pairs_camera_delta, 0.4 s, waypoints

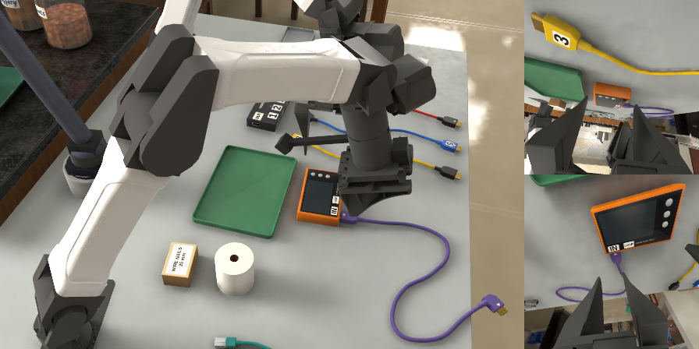R 144 43 782, 30 71 63, 23 -70 68, 36. L 117 -39 887, -14 99 9, 98 16 -14, 75. Camera 654, 1 -70 -72

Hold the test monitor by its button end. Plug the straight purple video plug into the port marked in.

R: position x=-15 y=-7 z=-58 rotation rx=+0.2 ry=+0.3 rz=+0.0 grip=-1 | L: position x=+10 y=-59 z=-10 rotation rx=-0.6 ry=-0.3 rz=-0.8
